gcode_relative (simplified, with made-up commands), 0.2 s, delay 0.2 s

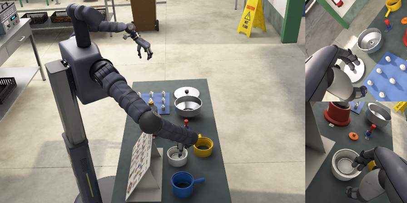R 345 -387 142, -19 14 -97, 58 82 1, 44, tips 14 17 125, 24 76 126, 6 76 125, -10 40 66, -21 39 59. L 540 341 365, -2 -2 -100, -57 82 0, 47, tips 15 -15 124, 24 -78 126, 6 -78 126, -10 -40 66, -21 -39 60. Base. Camera -336 -1480 1336, 37 74 -55, 87 -49 -7

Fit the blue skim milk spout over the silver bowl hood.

T1 G91 G1 X-21.9 Y-37.6 Z-10.4 A1.0 B1.2 C5.3 S44.3
